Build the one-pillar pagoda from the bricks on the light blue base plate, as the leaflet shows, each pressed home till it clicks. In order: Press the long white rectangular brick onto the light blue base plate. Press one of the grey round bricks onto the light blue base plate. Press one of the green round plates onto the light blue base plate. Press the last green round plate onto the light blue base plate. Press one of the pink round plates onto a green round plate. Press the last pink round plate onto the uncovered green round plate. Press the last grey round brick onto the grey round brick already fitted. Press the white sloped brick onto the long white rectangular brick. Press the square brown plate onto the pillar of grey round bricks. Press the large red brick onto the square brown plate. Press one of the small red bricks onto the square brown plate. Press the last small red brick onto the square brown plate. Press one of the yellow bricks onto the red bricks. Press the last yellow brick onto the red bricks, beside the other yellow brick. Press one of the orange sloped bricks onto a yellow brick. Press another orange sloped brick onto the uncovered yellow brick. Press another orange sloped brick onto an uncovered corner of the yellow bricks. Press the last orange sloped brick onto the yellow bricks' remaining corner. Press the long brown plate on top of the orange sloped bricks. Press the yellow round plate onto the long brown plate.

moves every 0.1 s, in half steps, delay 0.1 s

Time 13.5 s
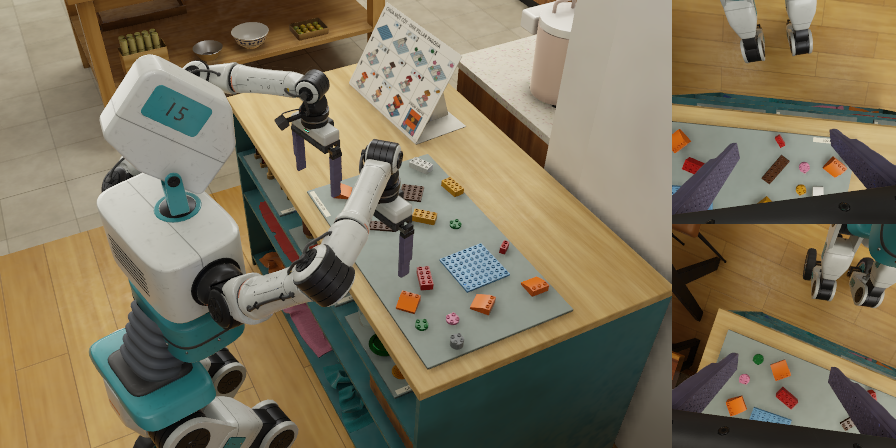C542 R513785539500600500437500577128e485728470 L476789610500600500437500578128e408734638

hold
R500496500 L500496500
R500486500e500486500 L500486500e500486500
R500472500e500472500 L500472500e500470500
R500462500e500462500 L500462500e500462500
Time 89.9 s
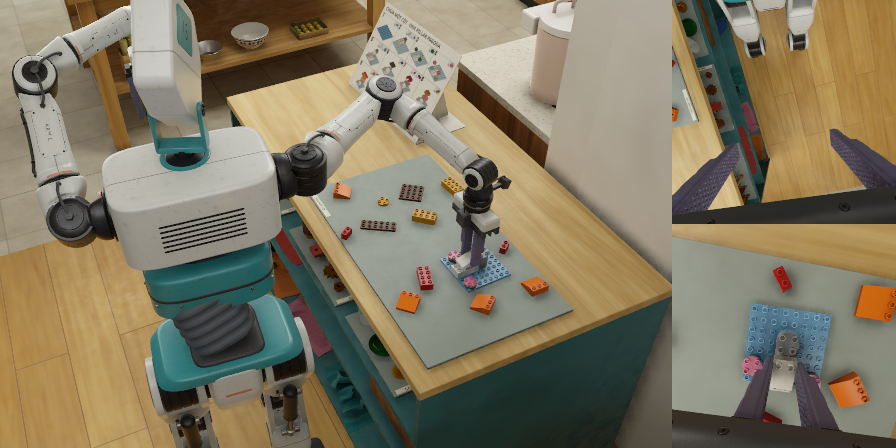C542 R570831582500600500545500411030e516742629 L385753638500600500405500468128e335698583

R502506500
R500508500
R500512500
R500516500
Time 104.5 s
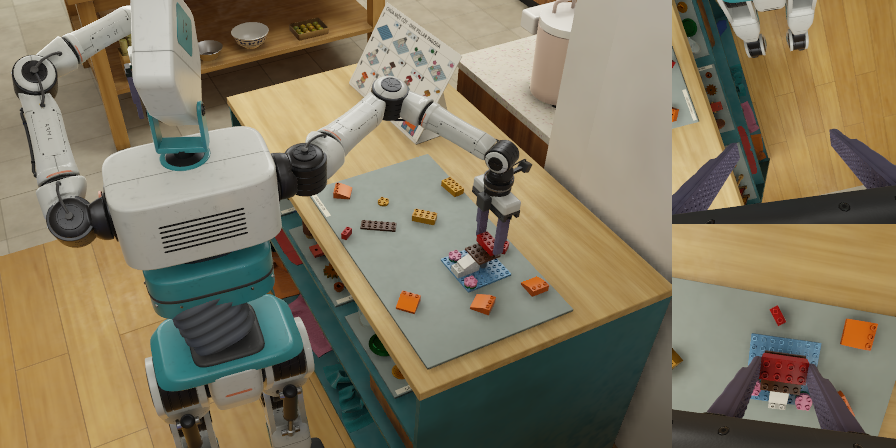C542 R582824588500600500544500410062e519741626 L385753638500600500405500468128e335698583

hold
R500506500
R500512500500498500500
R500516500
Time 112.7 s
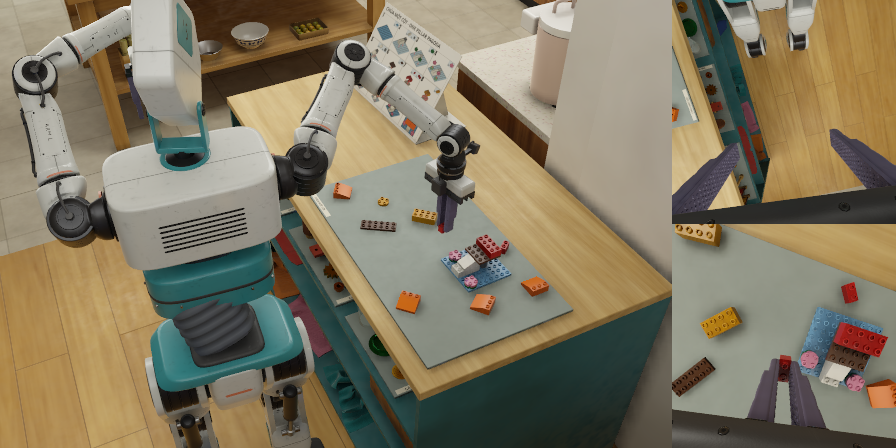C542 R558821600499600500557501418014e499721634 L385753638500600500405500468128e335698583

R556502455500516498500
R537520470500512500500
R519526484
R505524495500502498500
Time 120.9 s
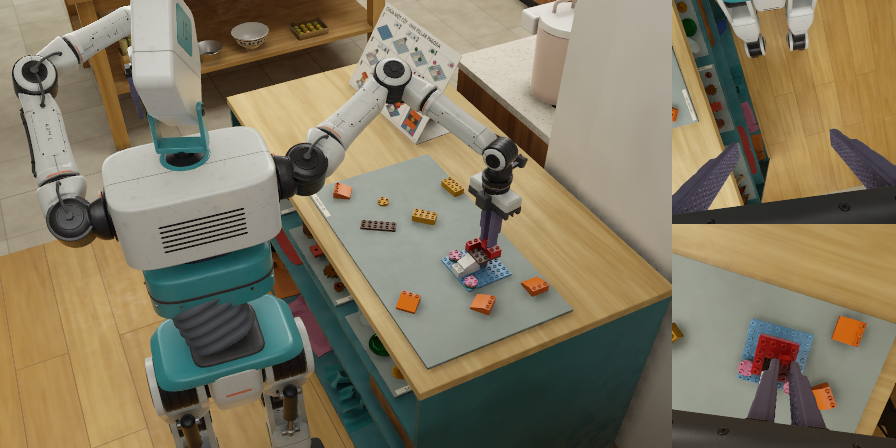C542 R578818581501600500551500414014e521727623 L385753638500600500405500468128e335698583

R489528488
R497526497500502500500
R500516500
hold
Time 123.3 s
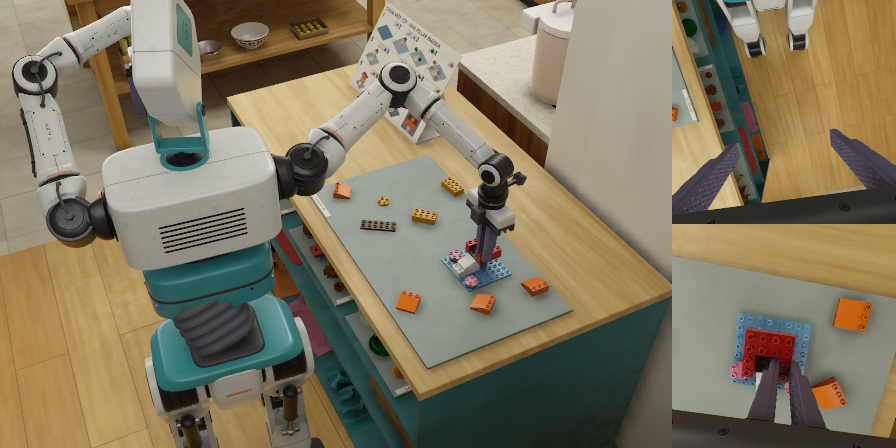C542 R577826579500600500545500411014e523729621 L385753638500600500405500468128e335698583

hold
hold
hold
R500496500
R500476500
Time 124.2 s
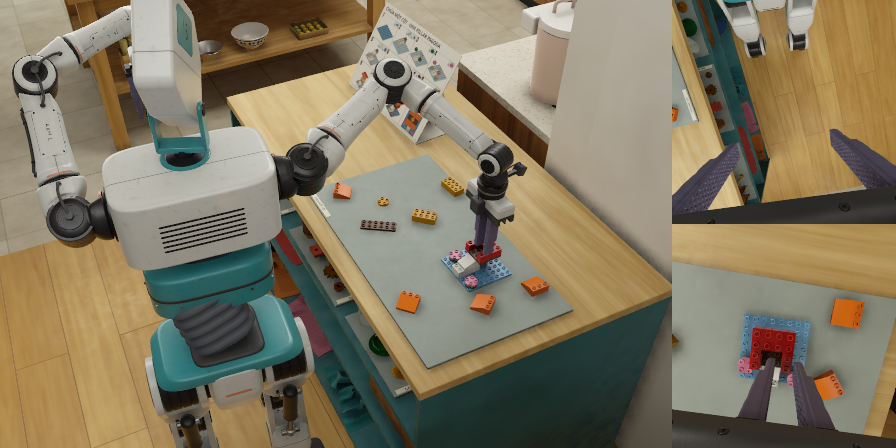C542 R575817582500600500540500408044e516725626 L385753638500600500405500468128e335698583

R452514582500534500500
R449530586500538500500
R449532586500538502500
R449530586500536502500
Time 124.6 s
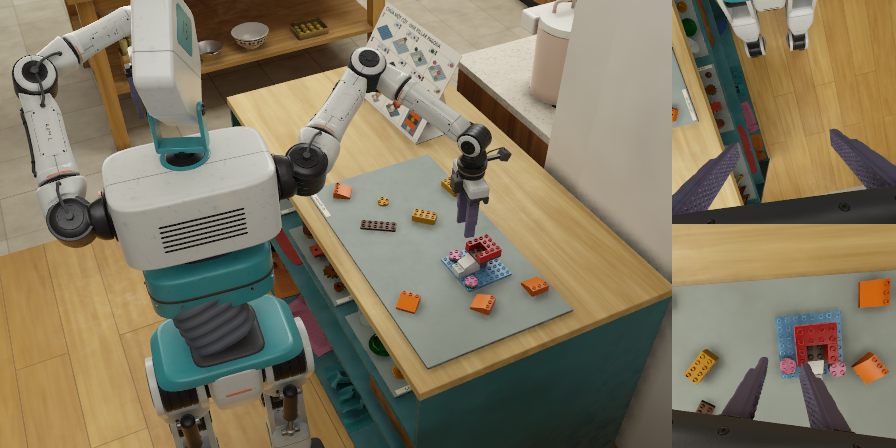C542 R565819600501600500514500401045e501725634 L385753638500600500405500468128e335698583

R448530585500536500500
R448530585500538500500
R452530582500536500500
R458526570502530502500
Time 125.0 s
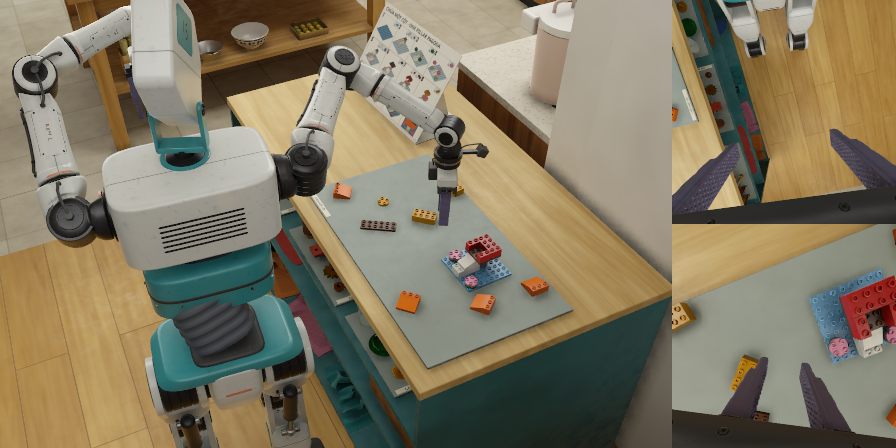C542 R553826619501600499485500401045e486728639 L385753638500600500405500468128e335698583

R467520556502524502500
R478516539500518500500
R485512526500512500500
R492506512
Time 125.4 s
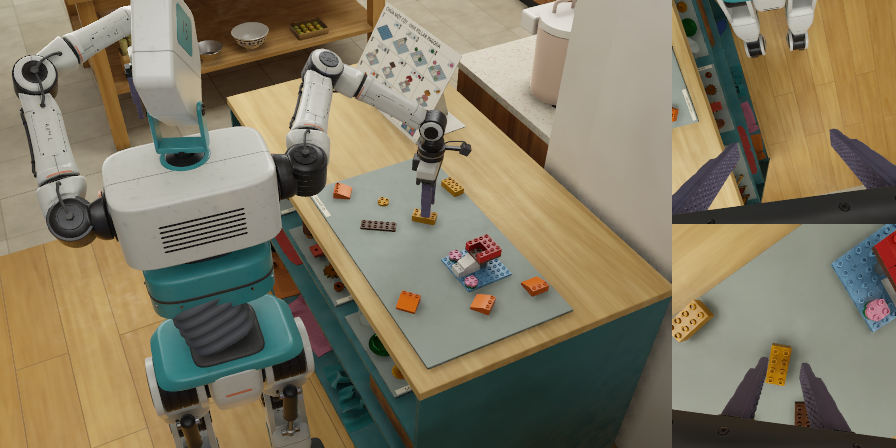C542 R547830630500600500470500405045e480730641 L385753638500600500405500468128e335698583

hold
hold
R500500500
R500502500
R500512500
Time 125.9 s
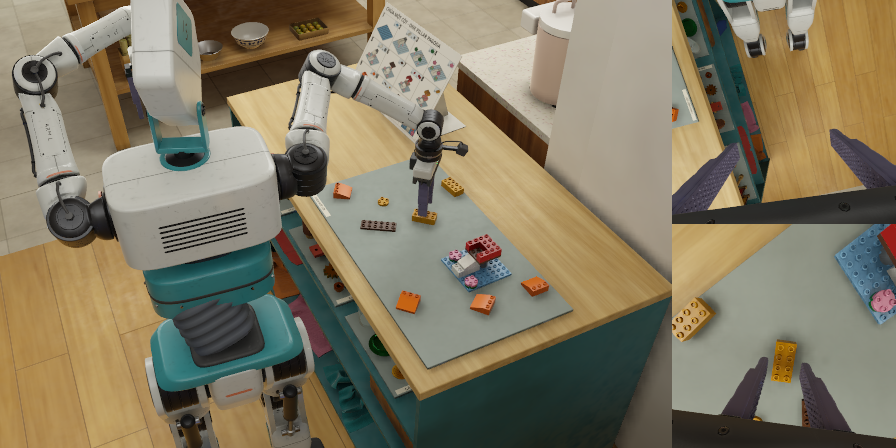C542 R546831631500600500468500405045e479730641 L385753638500600500405500468128e335698583

R500524500
R500528500
R502526502
R502522500
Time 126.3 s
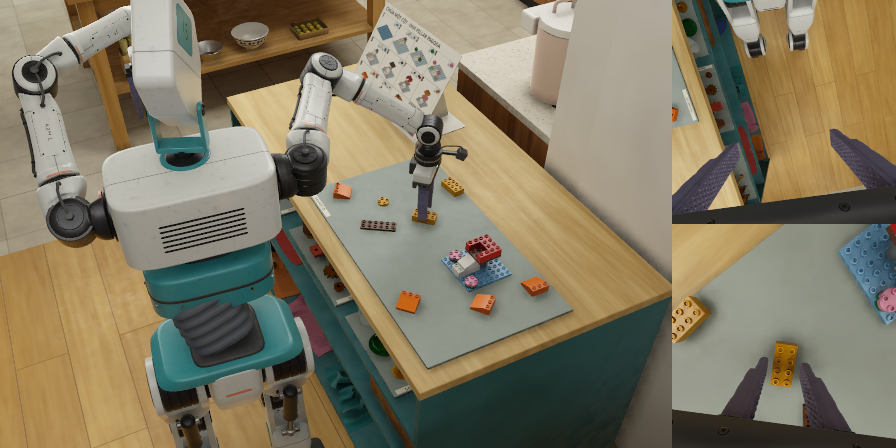C542 R546836632500600500468500405045e481734641 L385753638500600500405500468128e335698583

R500516500
hold
hold
R500500500500500500460
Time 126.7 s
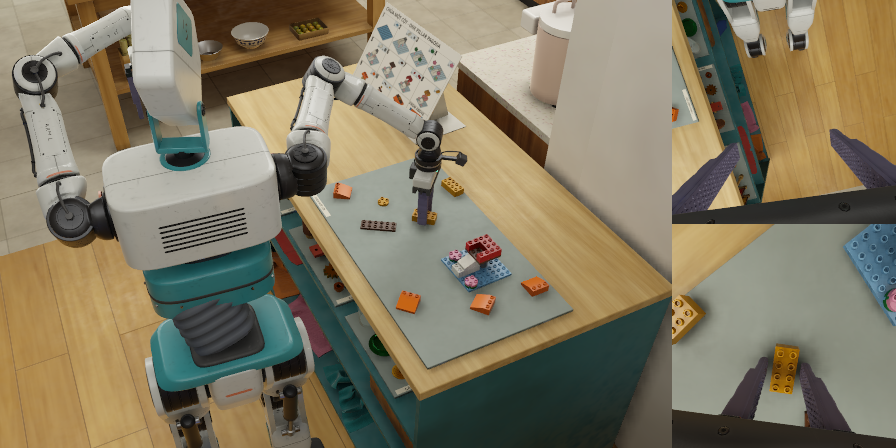C542 R546839632500600500468500405045e481735641 L385753638500600500405500468128e335698583

R500500500500500500460
R500500500500500500460
R500500500500500500469
R502496498
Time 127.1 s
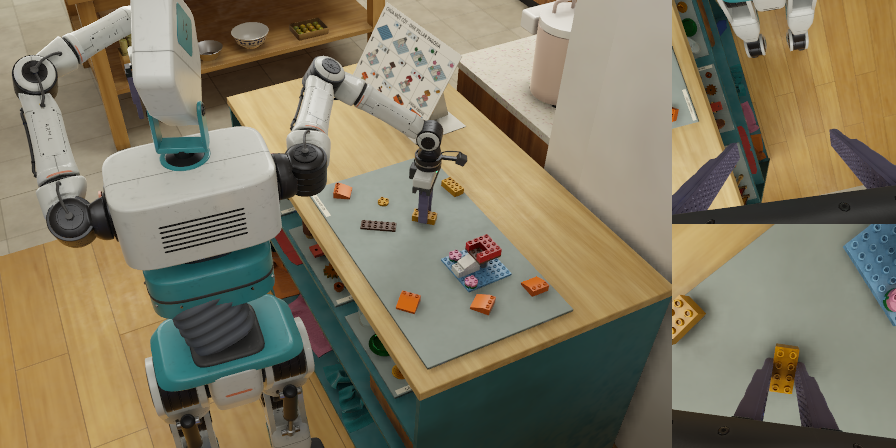C542 R546839632500600500468500405030e481735641 L385753638500600500405500468128e335698583

R506484491500496500500
R514470481500488500500
R527464464500480500500
R540462447500472500500
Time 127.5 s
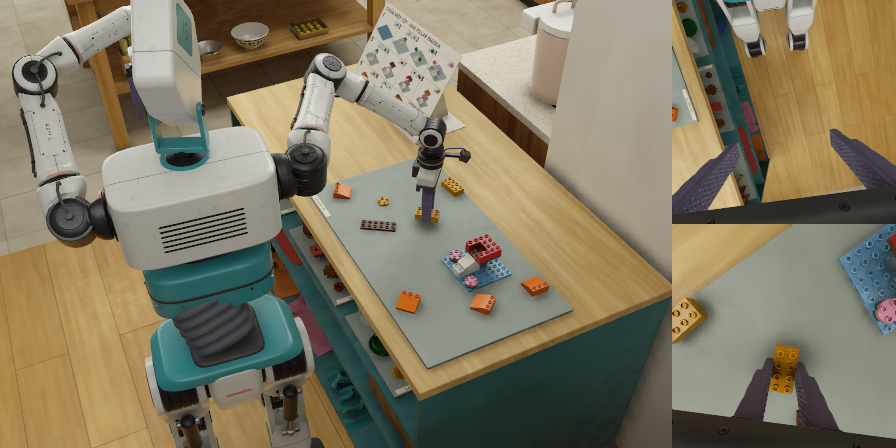C542 R550833627500600500476500403030e484732640 L385753638500600500405500468128e335698583

R546462437500466500500
R549460432500464500500
R549458432500464500500
R549460434500464500500
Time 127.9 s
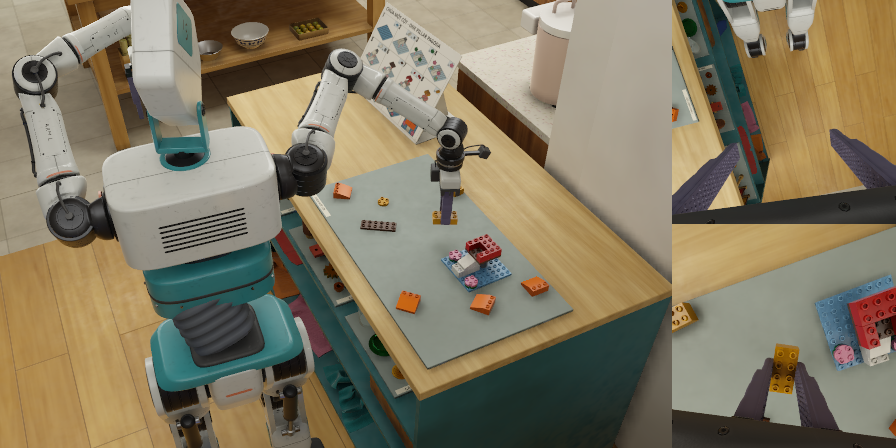C542 R560824612500600501503501400030e496728637 L385753638500600500405500468128e335698583

R549460434498462500500
R549460432498462500500
R548462435500464498500
R544470439500468498500
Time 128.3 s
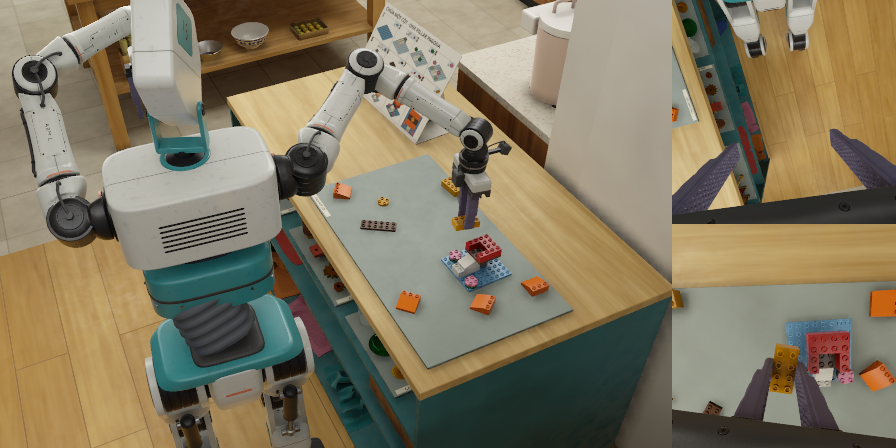C542 R571815597500600500532500405030e508725631 L385753638500600500405500468128e335698583

R535494454500474500500
R522518469500482500500
R513528483
R503526495
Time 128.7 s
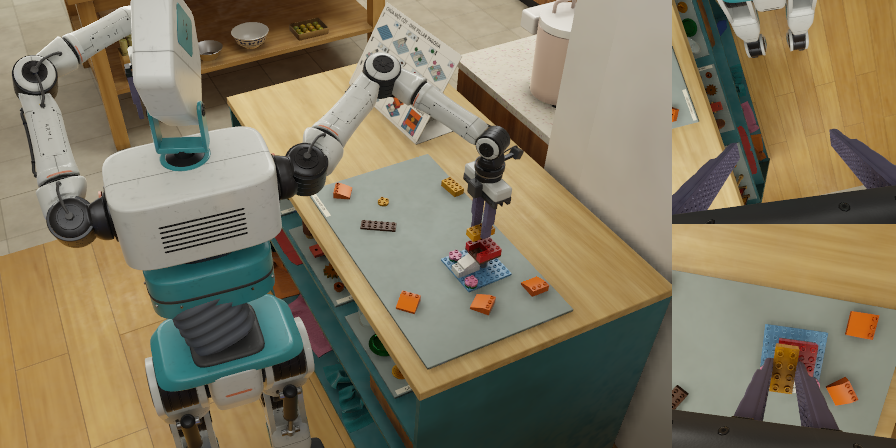C542 R577817590500600500545500411030e516726626 L385753638500600500405500468128e335698583

R500516500
R500504502500500500500
hold
R500500500
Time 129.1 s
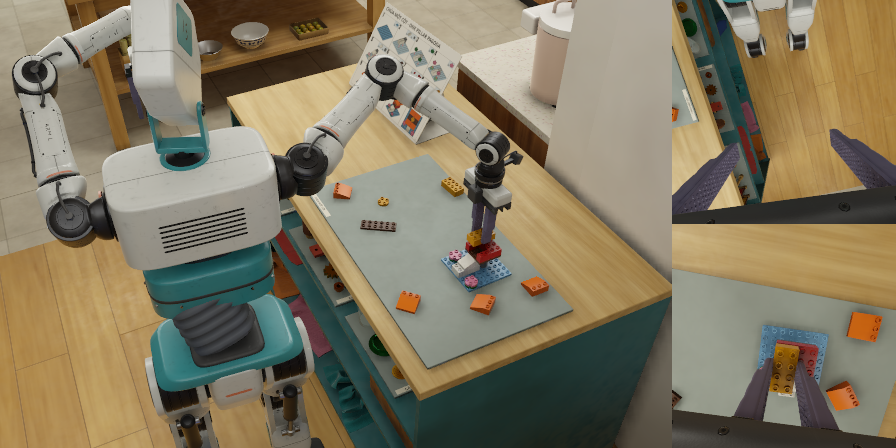C542 R577819590500600500545500411030e516726626 L385753638500600500405500468128e335698583

hold
R498502500
R500504500
R500506500
R500506500
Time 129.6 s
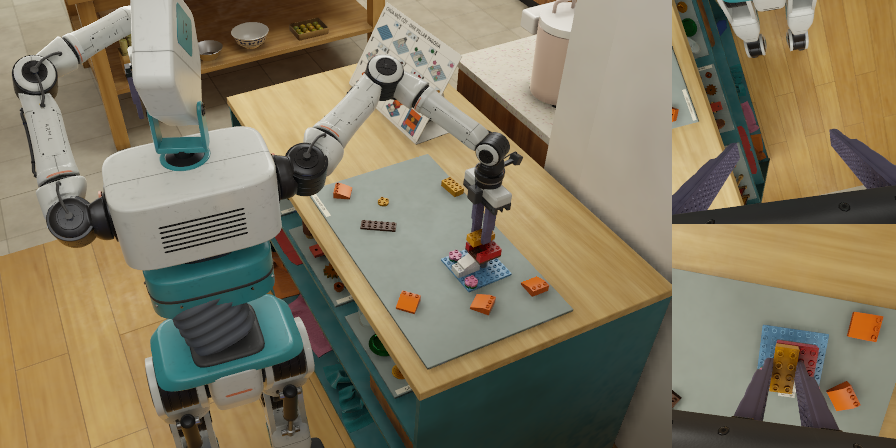C542 R577820590500600500545500411030e516727626 L385753638500600500405500468128e335698583

R500510500
R500512500
R500518500
R500522500500500502500
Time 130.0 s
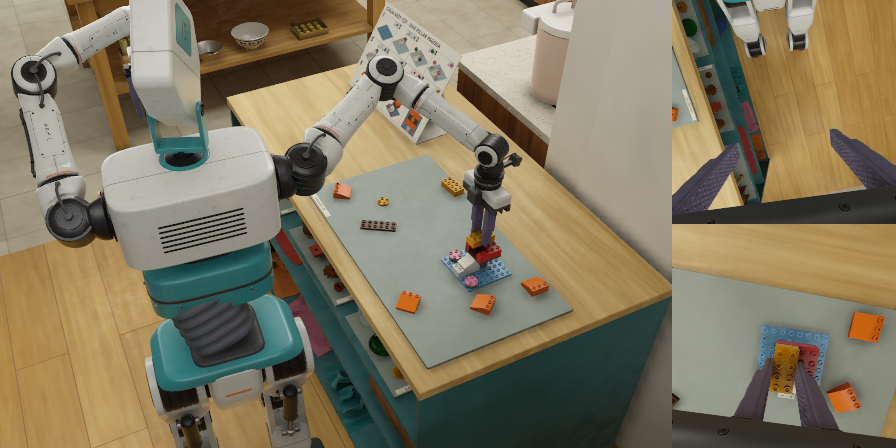C542 R577821590500600500545500411030e517727626 L385753638500600500405500468128e335698583

R500522500
hold
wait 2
R500510500
R500502500500500500511
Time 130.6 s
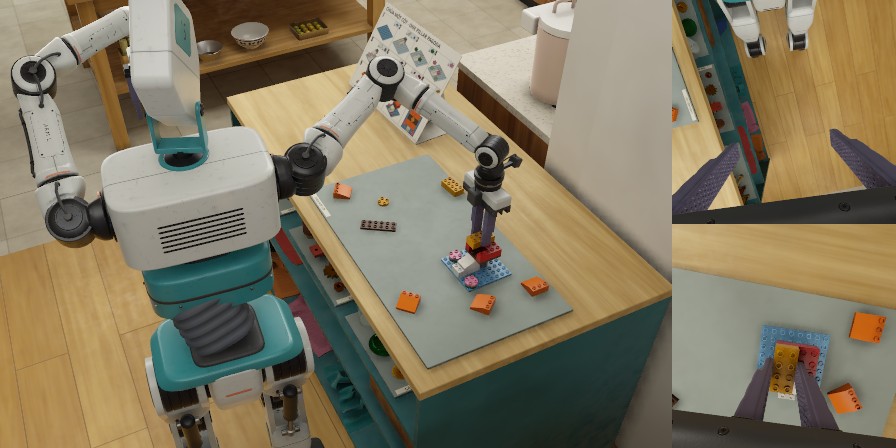C542 R577822590500600500545500411030e517727626 L385754638500600500405500468128e335698583

R500500500
hold
hold
hold
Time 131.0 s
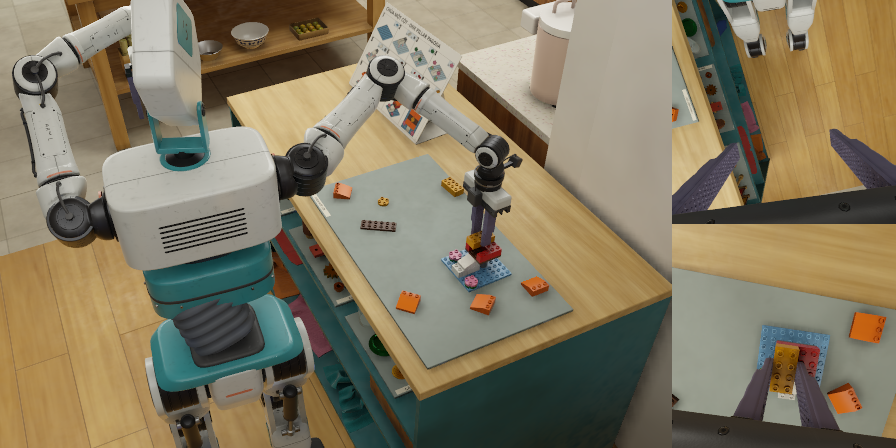C542 R577822590500600500545500411040e517727626 L385753638500600500405500468128e335698583

hold
R500496500
R500478500
R499460506500500500536
R495458534
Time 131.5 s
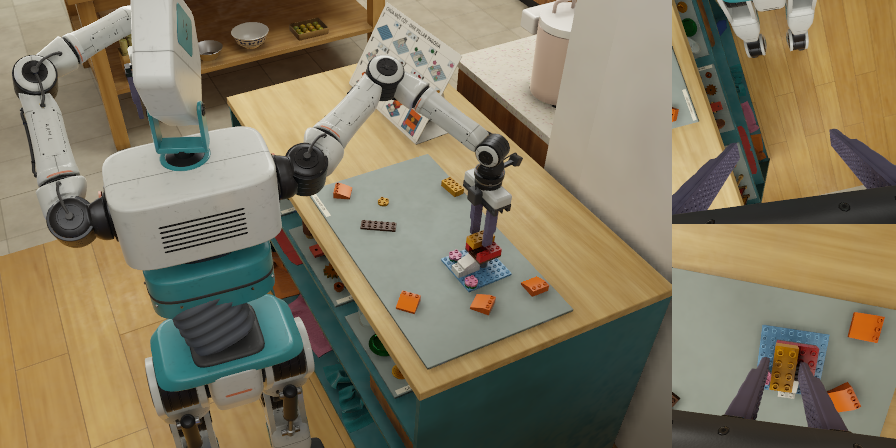C542 R577819590500600500545500411041e516726626 L385753638500600500405500468128e335698583

R493466563500498500500e464496522
R491490584498496500500e457508528
R490516596
R489528601500496500500
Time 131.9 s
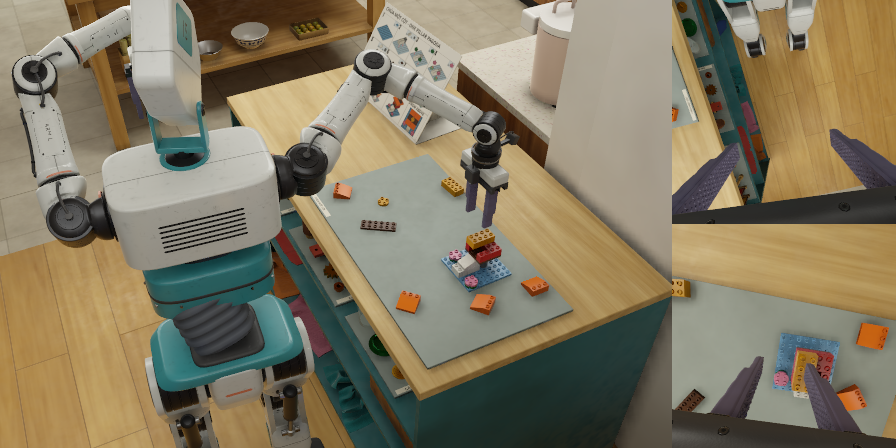C542 R575813605500600500547499412077e506726632 L385753638500600500405500468128e335698583

R489530601
R489530601502496500500
R489530601
R491530600502498500500
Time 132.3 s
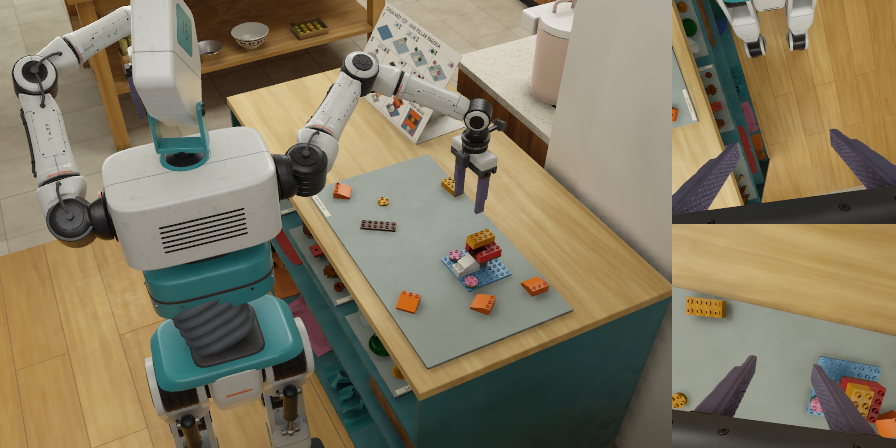C542 R572820628500600500549500413077e500731636 L385753638500600500405500468128e335698583

R491530600502496500500
R490528598
R489526592502496500500
R492524577
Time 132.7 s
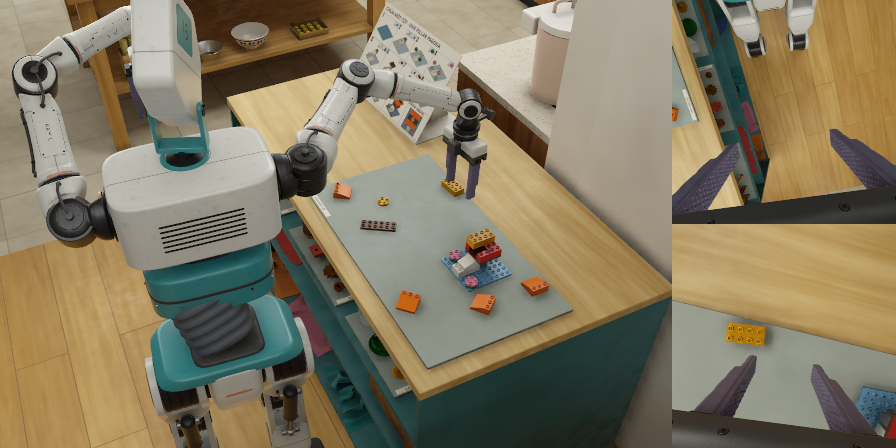C542 R570827650500600500551500414077e499738637 L385753638500600500405500468128e335698583

R495520562
R495514544500498500500
R498510527
R499506515502500500500
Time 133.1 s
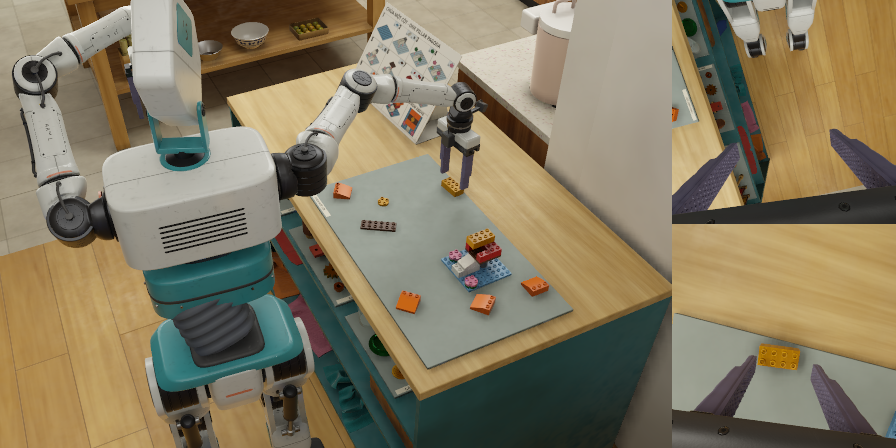C542 R569830661500600499552499415077e501742637 L385753638500600500405500468128e335698583

hold
hold
hold
R502512500
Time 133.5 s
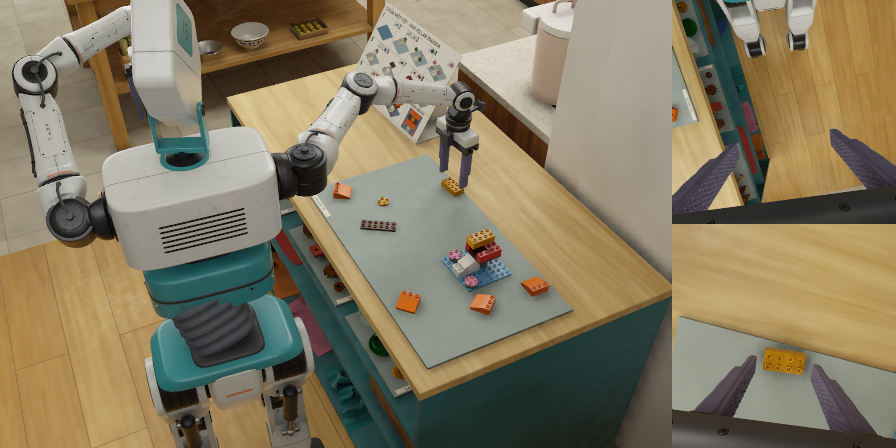C542 R568831663500600500552500415077e501743637 L385753638500600500405500468128e335698583

R502524500
R502528500
R500526500
R498522500
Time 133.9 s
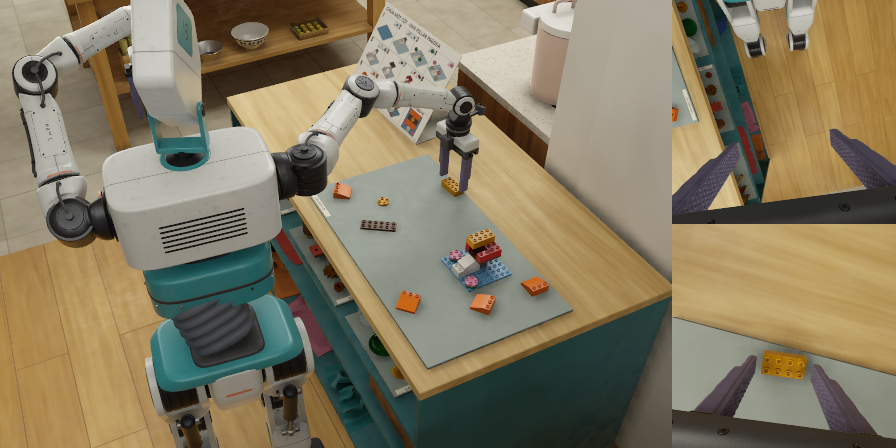C542 R569836663500600500552500415077e502746636 L385753638500600500405500468128e335698583

R500516500500500500460
R500508500500500500460
R500502500500500500460
hold
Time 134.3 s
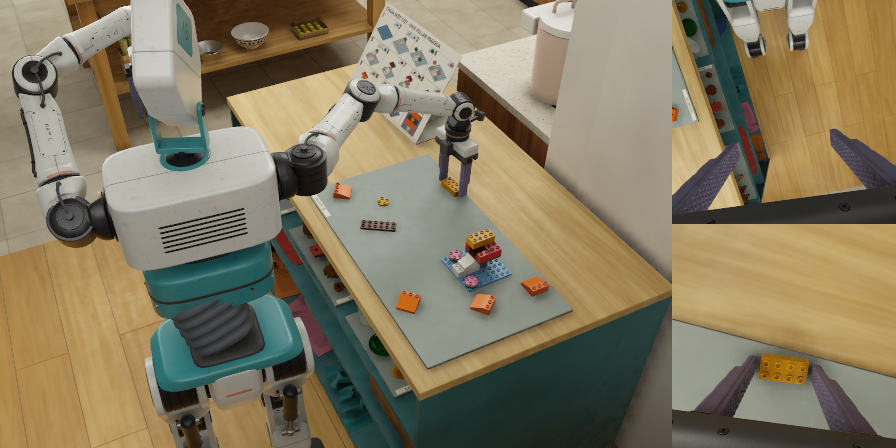C542 R569839663500600500552500415077e503748636 L385753638500600500405500468128e335698583

R500498500500500500460
R500500500500500500490
R500498498500500500490
R502486489500506500490
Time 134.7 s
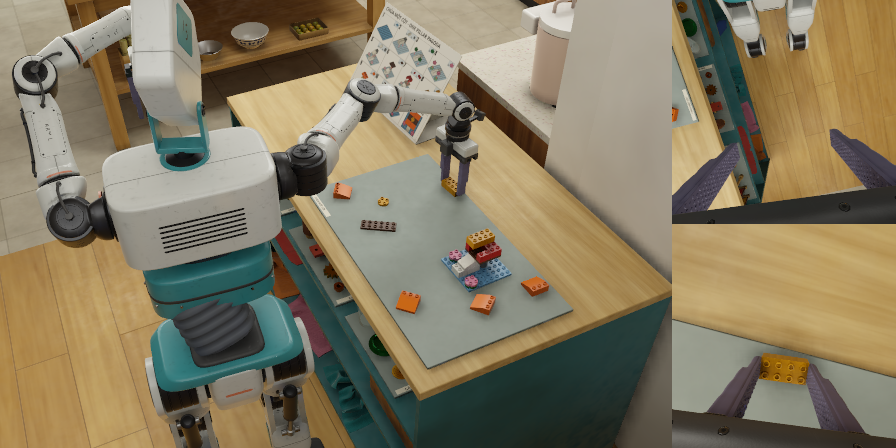C542 R569839663500600500552500415062e503747636 L385753638500600500405500468128e335698583

R503470475500514500500
R506464450500528500500
R511464428500542500500
R515462415500550500500
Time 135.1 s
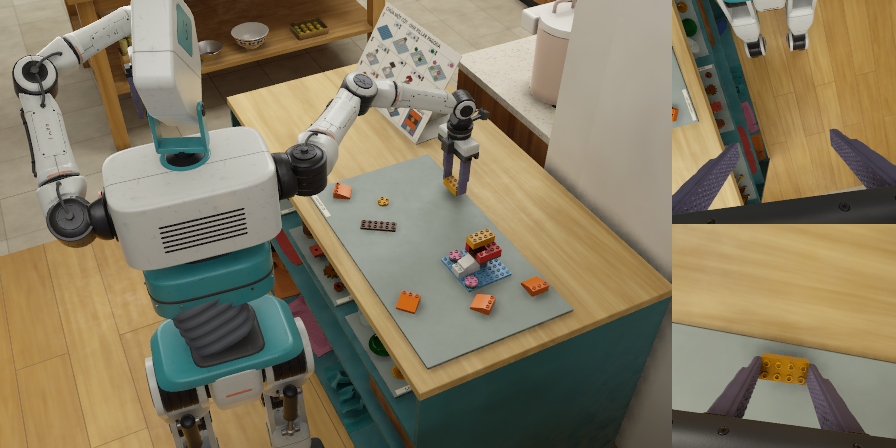C542 R570833655501600500538500407062e500741637 L385753638500600500405500468128e335698583

R514462409498554502500
R513460405498554502500
R513460405498554500500
R513462407498554500500
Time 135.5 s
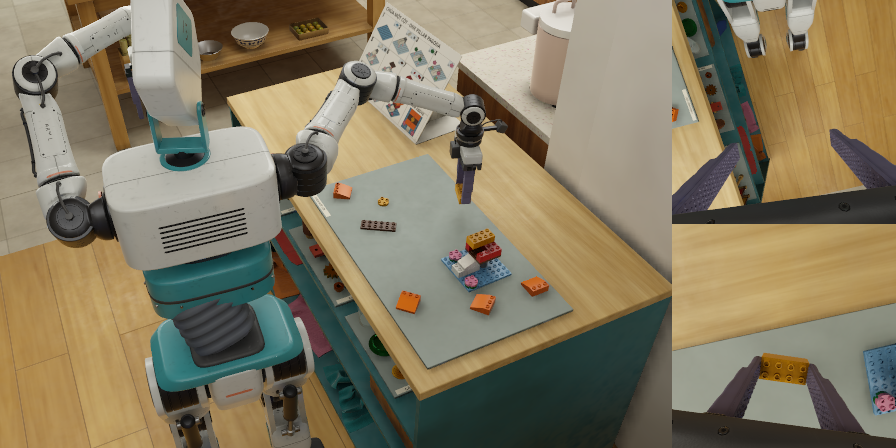C542 R573824634500600501497501400062e501734636 L385753638500600500405500468128e335698583

R515462407498554500500
R515462405498556500500
R515460405498554500500
R513460407500554500500
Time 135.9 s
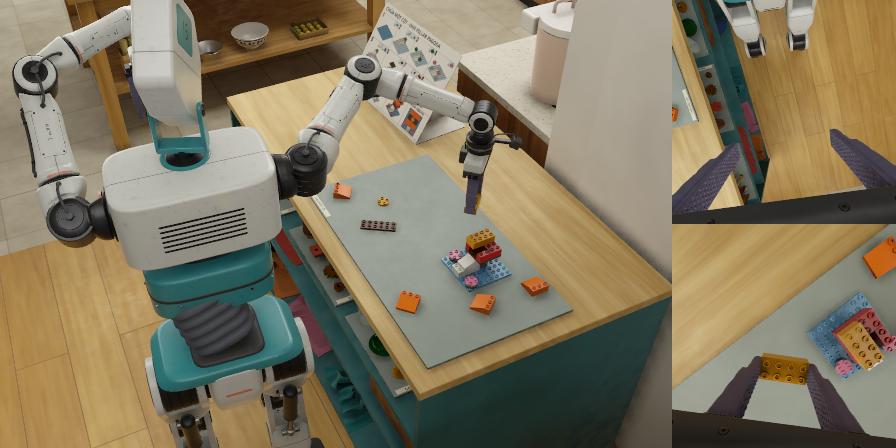C542 R576816616500600500460501408062e505731634 L385753638500600500405500468128e335698583

R513462407500554500500
R515462407498554502500
R514468409498552502500
R512498422500544500500
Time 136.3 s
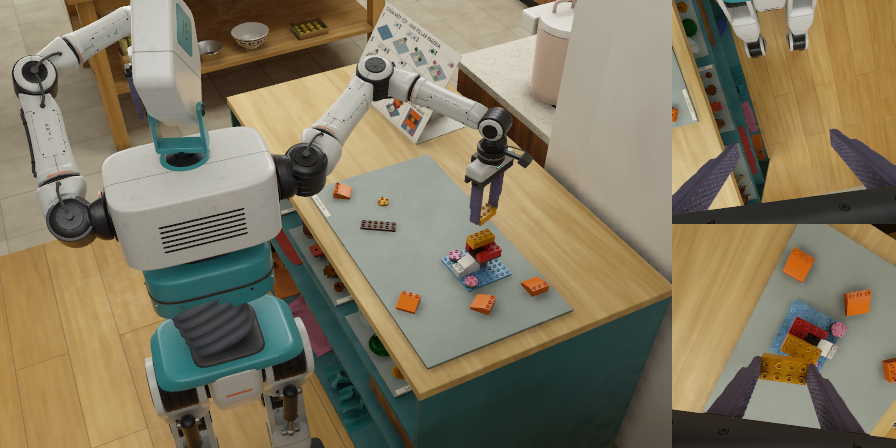C542 R579806593500600500422500437062e515729628 L385753638500600500405500468128e335698583

R510532441500534500500
R506552468498520500500
R502558491
R500546500
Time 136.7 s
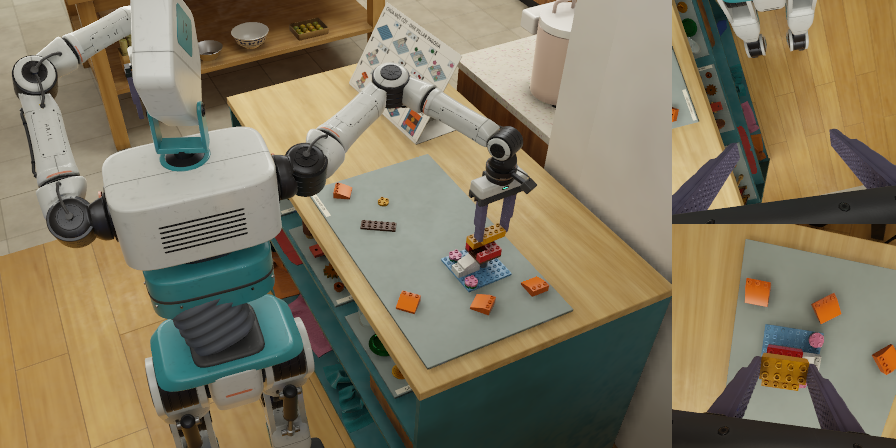C542 R581812582499600501411500455062e521731624 L385753638500600500405500468128e335698583

R500528500
R500514500
hold
hold
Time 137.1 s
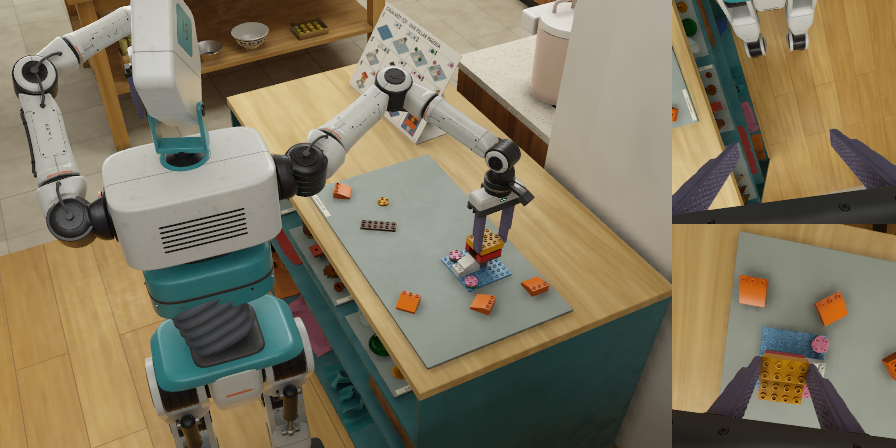C542 R581819582500600500411500455062e522732624 L385753638500600500405500468128e335698583

hold
R498502502
R497504505
R497506505
R498506502
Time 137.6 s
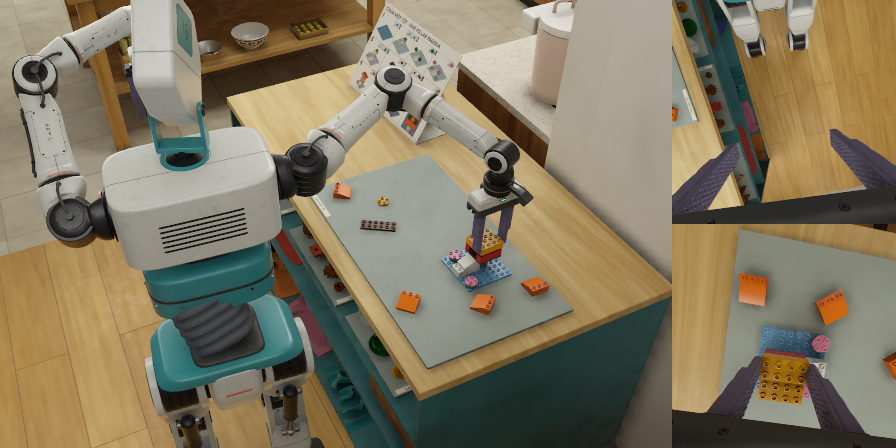C542 R580820582500600500411500455062e521732624 L385753638500600500405500468128e335698583

R500510500
R500514500
R500518500
R500522500
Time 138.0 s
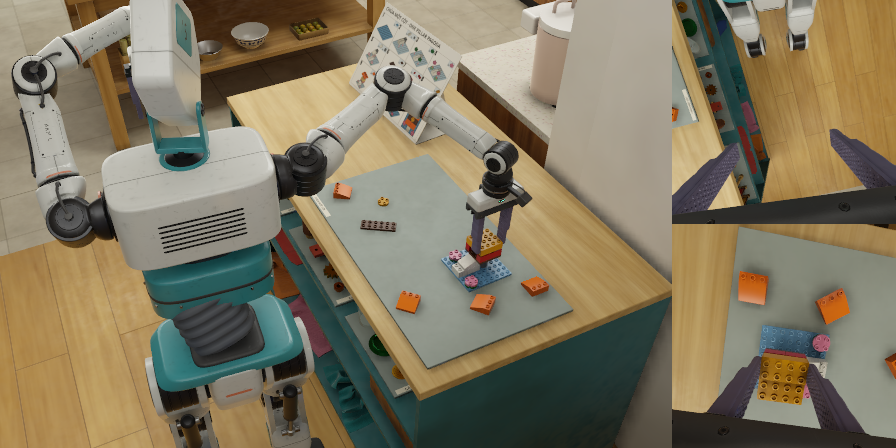C542 R580821583500600500411500455062e521733624 L385753638500600500405500468128e335698583

R500522500
hold
hold
hold
